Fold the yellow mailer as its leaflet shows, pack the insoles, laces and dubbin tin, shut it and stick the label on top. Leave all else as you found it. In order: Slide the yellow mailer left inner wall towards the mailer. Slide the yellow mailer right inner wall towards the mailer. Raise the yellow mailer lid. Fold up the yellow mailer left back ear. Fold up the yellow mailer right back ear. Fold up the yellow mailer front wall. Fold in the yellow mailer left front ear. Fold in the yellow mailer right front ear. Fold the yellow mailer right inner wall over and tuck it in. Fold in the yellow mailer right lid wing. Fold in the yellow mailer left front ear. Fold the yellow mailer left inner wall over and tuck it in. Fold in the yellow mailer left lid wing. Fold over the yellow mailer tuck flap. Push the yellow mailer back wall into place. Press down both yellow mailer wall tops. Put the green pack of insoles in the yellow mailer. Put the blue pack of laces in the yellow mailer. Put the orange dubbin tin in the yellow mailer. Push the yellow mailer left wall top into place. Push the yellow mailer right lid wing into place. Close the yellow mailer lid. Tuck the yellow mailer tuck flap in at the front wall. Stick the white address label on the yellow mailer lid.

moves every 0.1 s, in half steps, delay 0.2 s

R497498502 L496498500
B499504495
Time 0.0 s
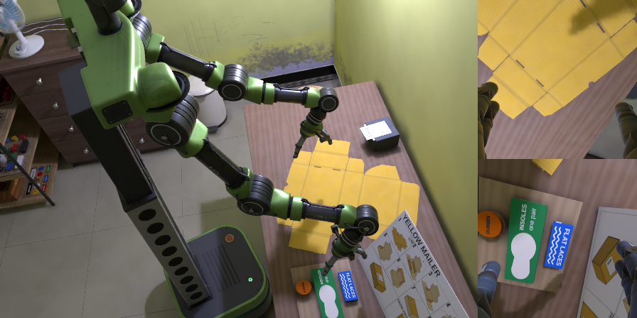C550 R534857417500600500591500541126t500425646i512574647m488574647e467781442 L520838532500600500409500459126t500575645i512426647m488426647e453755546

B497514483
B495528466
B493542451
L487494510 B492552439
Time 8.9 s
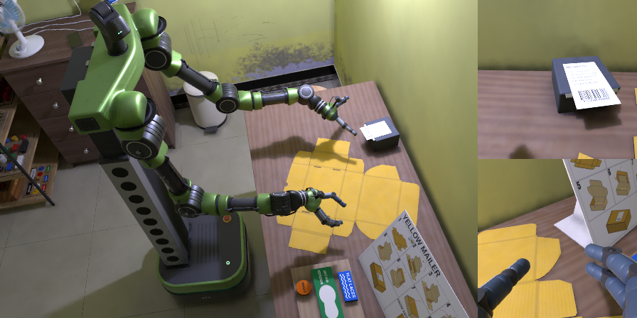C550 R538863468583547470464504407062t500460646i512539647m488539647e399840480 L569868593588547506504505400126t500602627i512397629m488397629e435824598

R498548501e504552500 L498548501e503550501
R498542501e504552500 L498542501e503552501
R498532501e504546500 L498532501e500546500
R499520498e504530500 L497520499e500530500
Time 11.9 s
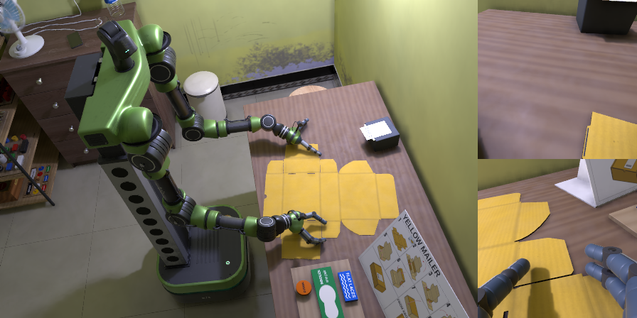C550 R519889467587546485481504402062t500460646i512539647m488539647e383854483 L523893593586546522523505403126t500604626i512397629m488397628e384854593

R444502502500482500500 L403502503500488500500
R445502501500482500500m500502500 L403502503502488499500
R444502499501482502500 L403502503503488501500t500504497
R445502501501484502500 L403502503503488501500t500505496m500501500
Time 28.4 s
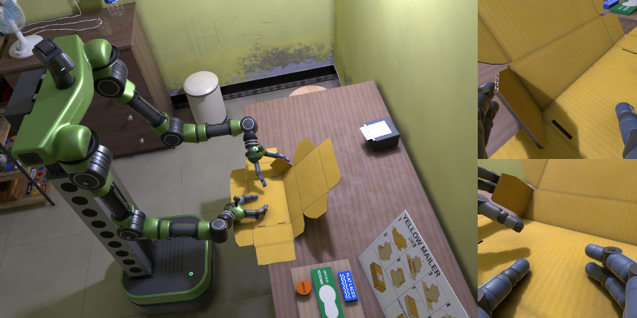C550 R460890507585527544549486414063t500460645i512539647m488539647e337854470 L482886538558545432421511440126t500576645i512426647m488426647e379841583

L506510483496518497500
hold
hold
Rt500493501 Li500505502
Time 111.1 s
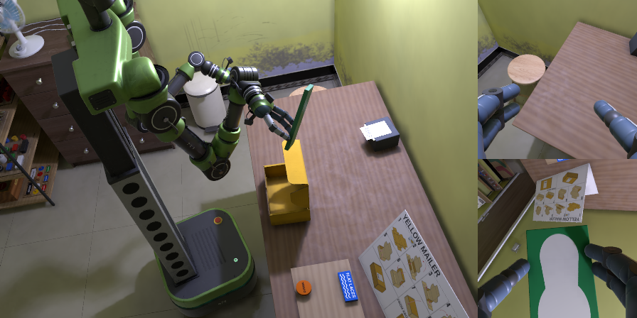C550 R498760485562561450503561579065t500460645i512539647m488545647e423805495 L452828633568566533545498411084t500551646i512450647m488450647e348806568

R509642557456434566500
R503654551462438560500
R493660545469442556500
R480662534476448552500
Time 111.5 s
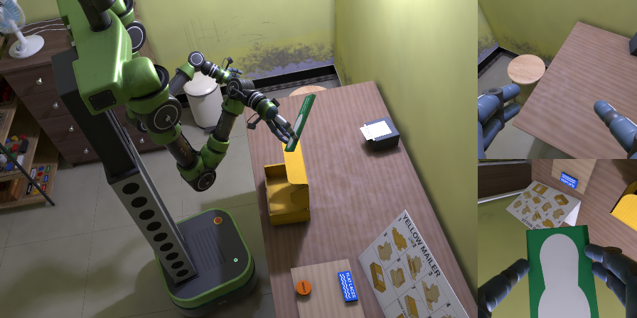C550 R500780494554570454455571554065t500460645i512539647m488545647e409808485 L453828633568566533545498411084t500551646i512450647m488450647e348806568

R469662526483452548500
R459662516489456545500
R449658510493460545500
R438654505495466544500
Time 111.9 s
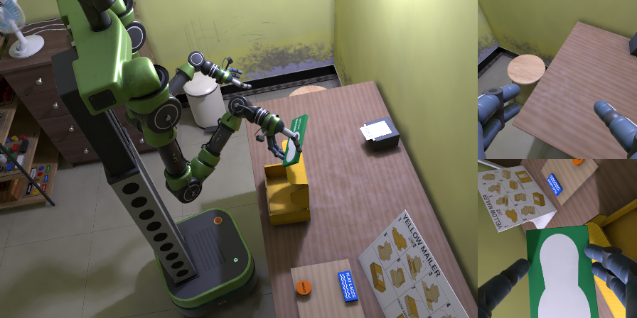C550 R495812501543580458419555521065t500460645i512539647m488545647e397807474 L453828633568566533545498411084t500551646i512450647m488450647e348806568

R429648501498470542500
R421644494500474541500
R418638488503476542500
R439630486504482539500
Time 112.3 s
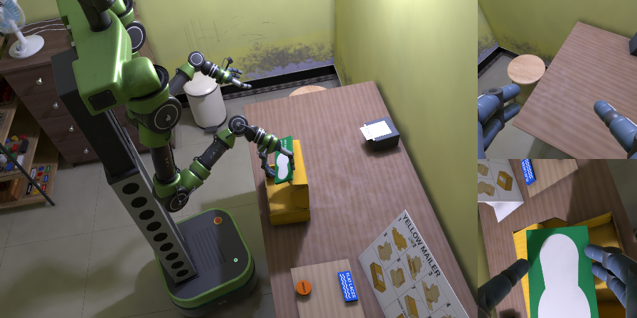C550 R486836501531587462407535505065t500460645i512539647m488545647e387805465 L453828633568566533545498411084t500551646i512450647m488450647e348806568

R473620488504486537500
R525606495503492530500
R564596503503496526500
R576594505502500520500
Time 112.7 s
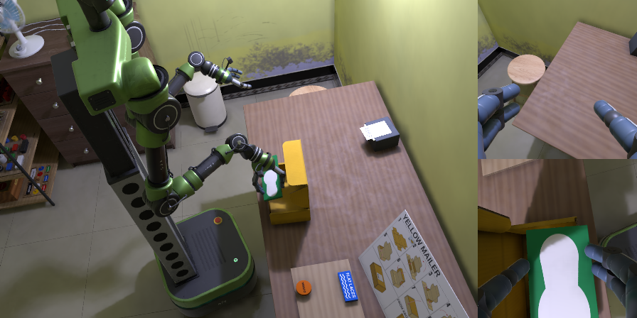C550 R477861499512593466401510494065t500460645i512539647m488545647e384805466 L452828633568565533545498411084t500551646i512450647m488450647e348806568

R565598505501500513500
R539596501499500507500
R518588499
R503570498
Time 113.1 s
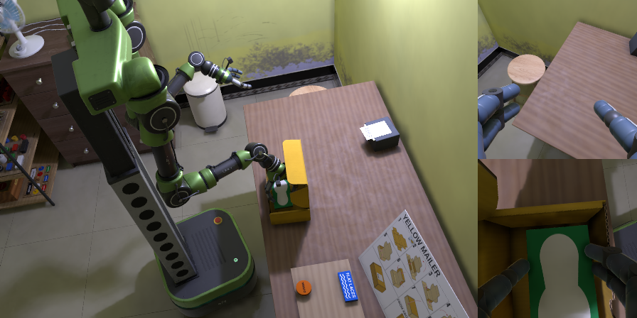C550 R488876500503594466400501494065t500460645i512539647m488545647e396808476 L453828633568566533545498411084t500551646i512450647m488450647e348806568

R499550498
R498528501
hold
hold
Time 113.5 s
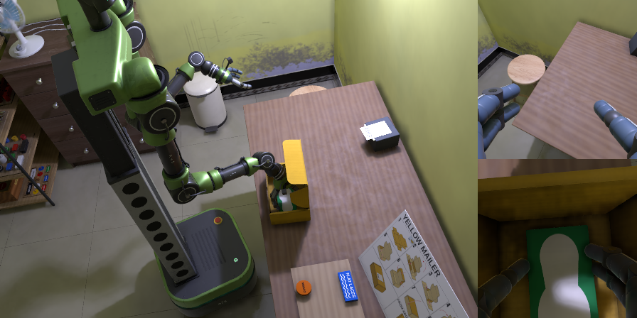C550 R489888500502594466400500494065t500460645i512539647m488545647e400808478 L452828633568566533545498411084t500551646i512450647m488450647e348806568

hold
R499498498500500500500
hold
hold
hold
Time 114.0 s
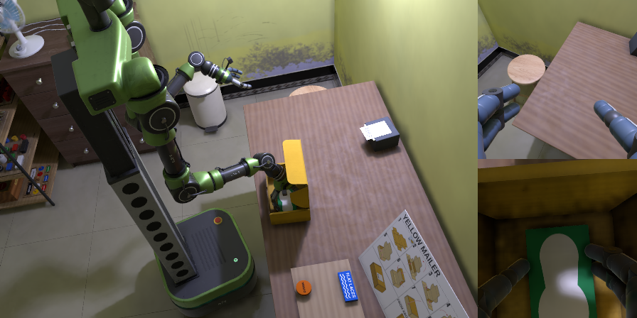C550 R489888500502594465400499494065t500460645i512539647m488545647e400808478 L453828633568566533545498411084t500551646i512450647m488450647e348806568

R497500499t500509499i500494499m500490499
R497502499502500499500t500502500i500499500m500498500
Rt500499500i500501500m500501500
Rt500498500i500503500m500502500
R497502499502500499500t500497500i500504500m500503500
Rt500492500i500509500m500506500
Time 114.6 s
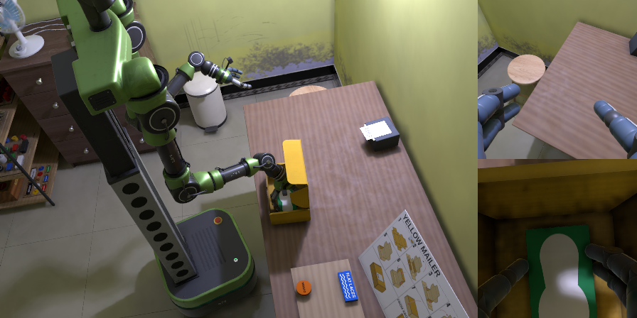C550 R489888500502594465400500494069t500458645i512540646m488547647e400808478 L453828633568566533545498411084t500551646i512450647m488450647e348806568

Rt500484500i500520500m500514500
R497502499t500478500i500532499m500517500
Rt500479500i500527499m500519500
Rt500486500i500514499
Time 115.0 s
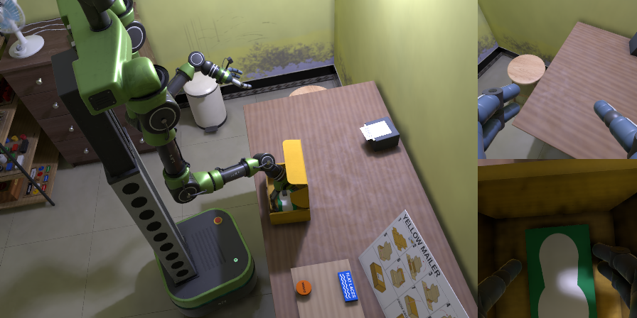C550 R489889500502594466400500494107t500439646i512564647m488563647e400808478 L453828633568566533545498411084t500551646i512450647m488450647e348806568

Rt500493500m500505499
Ri500501500
Rt500495499
R499498498
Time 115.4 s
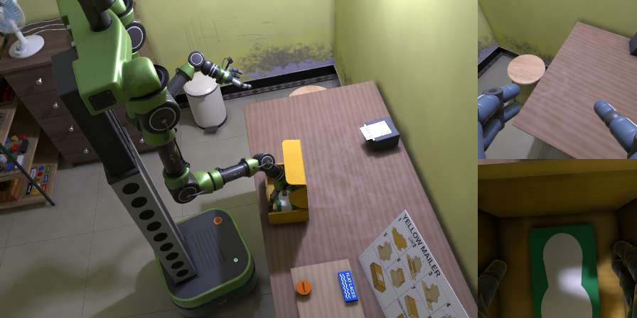C550 R489889500502594466400500494122t500431646i512571647m488569647e399808478 L453828633568566533545498411084t500551646i512450647m488450647e348806568

R499488498t500495498
R497462499t500494498
R495432498m500503499
R488404500501500497500
R471392498502500495500t500494497i500503499m500504498
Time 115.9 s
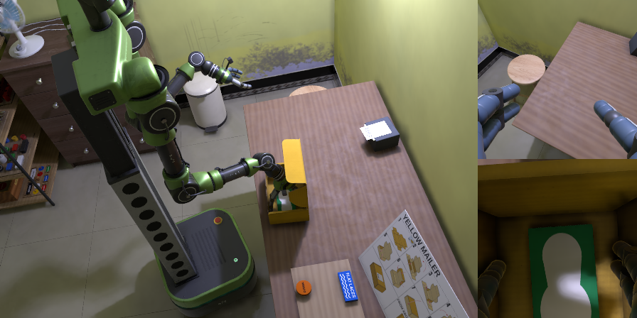C550 R489885500502594466400500494122t500430646i512570647m488568647e398808477 L453828633568566533545498411084t500551646i512450647m488450647e348806568

R440390495499500487500t500494497m500505498
R410396491501504481500
R391398481502512478500t500493497i500504498m500506498
R401402462502528476500i500505498
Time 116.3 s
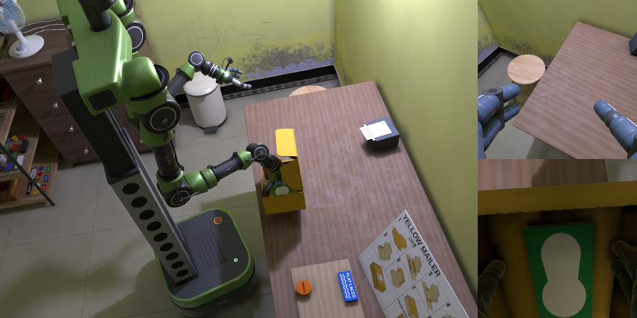C550 R483867500507594466400505494122t500430646i512569647m488568647e387806469 L453828633568566533545498411084t500551646i512450647m488450647e348806568

R431408426498552471500
R480424399493572467500m500507498
R536452384485578465500t500492497i500506498
R579478383481572465500m500507498
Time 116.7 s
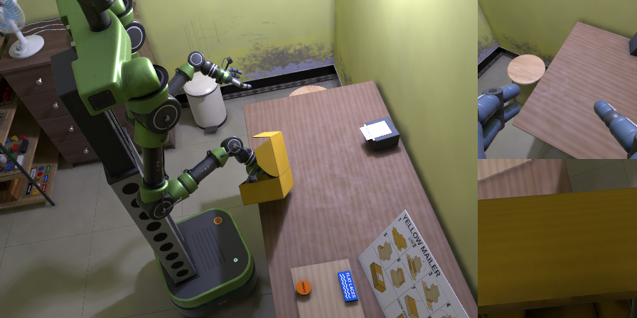C550 R468851491515592465403520513122t500430646i512569647m488569647e377801458 L452828633568565533545498411084t500551646i512450647m488450647e348806568

R605500384481564470500i500506498
R611510383488558470500m500507497
R611516379501556469500t500491497i500507498m500508497
R605522373515556466500i500507497
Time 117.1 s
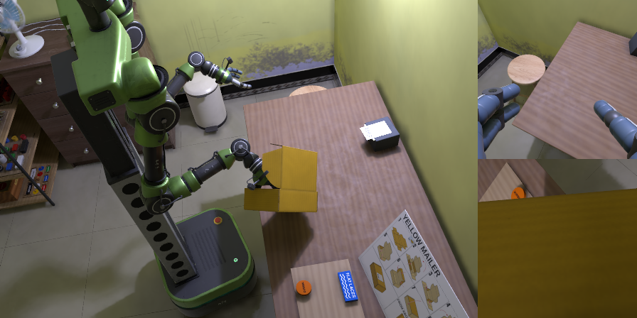C550 R481847471514586450422540548123t500430646i512569647m488569647e384805472 L452828633568566533545498411084t500551646i512450647m488450647e348806568

R599528369529556461500
R596536369539552460500i500507497m500508497
R595544371544546460500t500490496i500508497
R596552376548540462500m500509497
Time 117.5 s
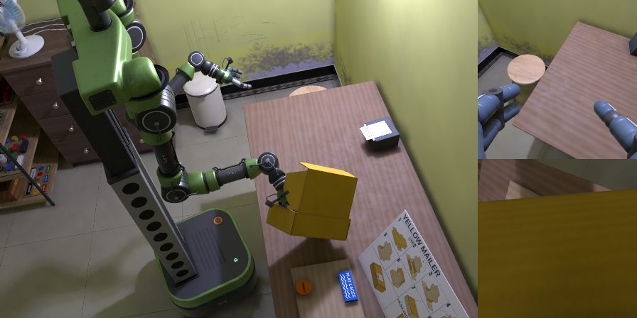C550 R499851450514588455452546575123t500430646i512569647m488569647e399808480 L453828633568566533545498411084t500551646i512450647m488450647e348806568

R596560380549534468500
R595566383549526473500t500489495m500509496
R594568386549520477500i500508497
R586562392544514480500m500509496
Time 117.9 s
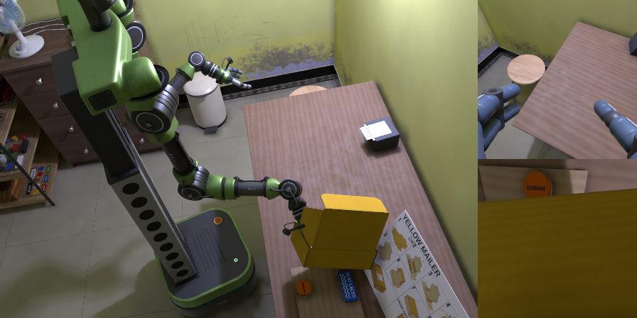C550 R518863427525595481482524595123t500430646i512570647m488570647e418807477 L453828633568566533545498411084t500551646i512450647m488450647e348806568

R570550408537508484500i500509497
R549534432526504490500t500488495
R524516461
Rt500488494
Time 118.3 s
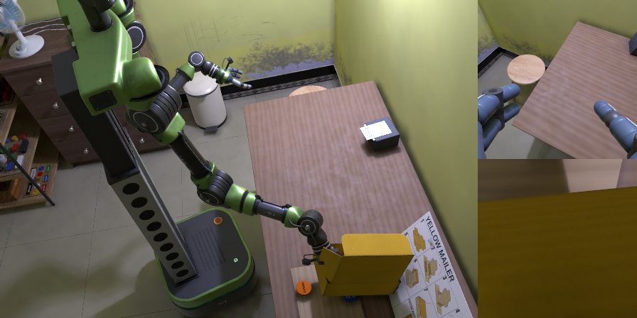C550 R531873412532595500489504599123t500430646i512570647m488570647e436801465 L453828633568566533545499411084t500551646i512450647m488450647e348806568

R501498497501500497500i500510496
Rt500488494m500510496
hold
R498496501t500487495
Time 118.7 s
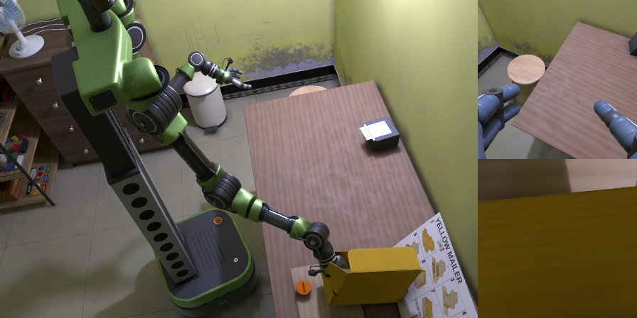C550 R533874409534594504489500599123t500429645i512569647m488570647e438800463 L453828633568566533545498411084t500551646i512450647m488450647e348806568

hold
Ri500511496
hold
R496496500502500495500i500511495m500511496
R490492499504498486500t500487494i500512495
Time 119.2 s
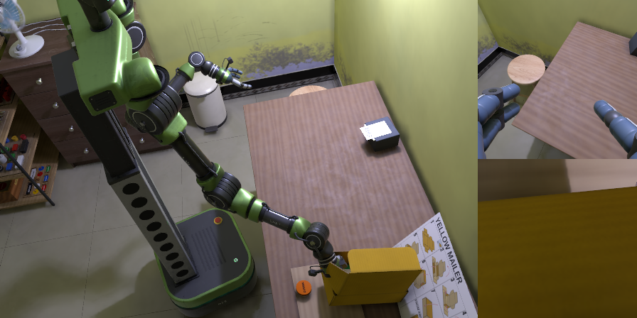C550 R533874409534594504489500599124t500429646i512569647m488570647e438800463 L453828633568566533545499411084t500551646i512450647m488450647e348806568

R486488499508496477500
R481484499509494472500
R478482498511494471500
R480484497509494472500t500486494i500512495m500511496
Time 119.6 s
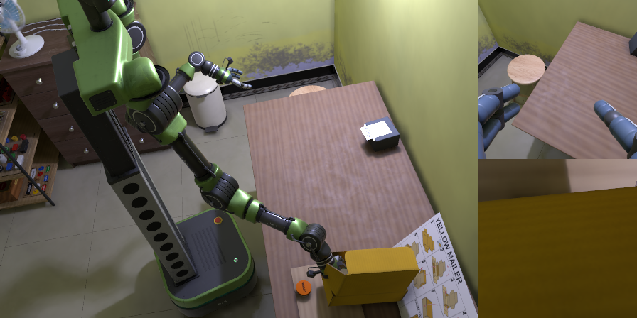C550 R532873409543590508487497599124t500429646i512569647m488570647e432802464 L453828633568566533545499411084t500551646i512450647m488450647e348806568

R486488499508496477500i500513495
R491492500
hold
Rt500486493i500513494m500511495
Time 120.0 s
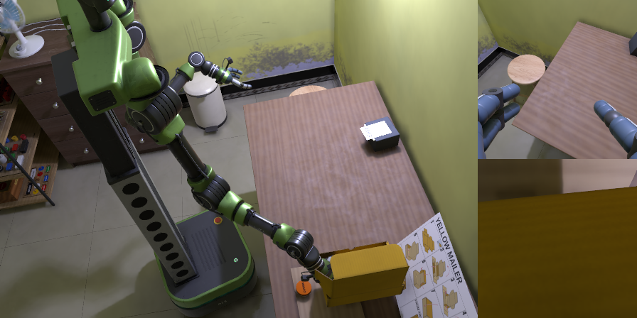C550 R530871409555583514484494598124t500429646i512570647m488570647e426804466 L453828633568566533545499411084t500551646i512450647m488450647e348806568

hold
Rt500485493
R493498516500498500500i500514494
R484500541500492500500m500512495
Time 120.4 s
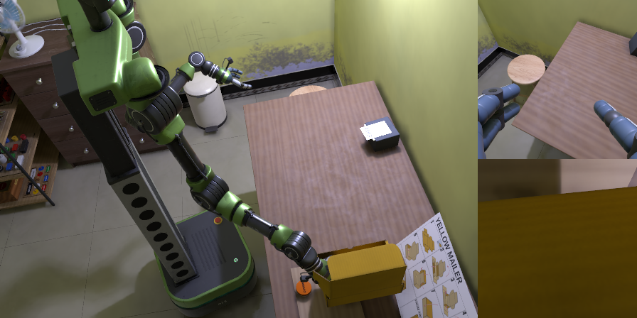C550 R530871409555582514484494598124t500429645i512569647m488570647e426804466 L453828633568566533545499411084t500551646i512450647m488450647e348806568

R475502574500486500500
R466502599499482498500i500515494
R460502614501480497500
R457504620501478497500
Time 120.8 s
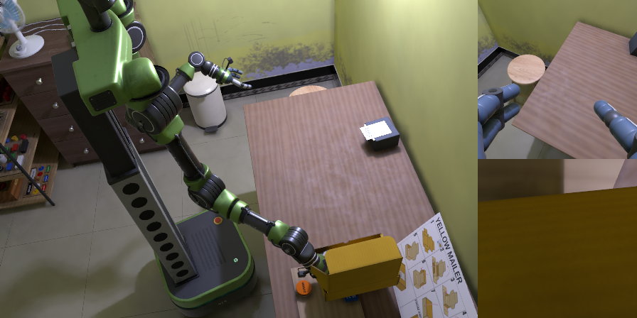C550 R526871419553583517477494597124t500429645i512569647m488570647e420806471 L453828633568566533545499411084t500551646i512450647m488450647e348806568

R457504620502476499500t500485493i500515494
R457506620500476500500
R459504619502476499500i500516494
R459506619502476499500t500484493
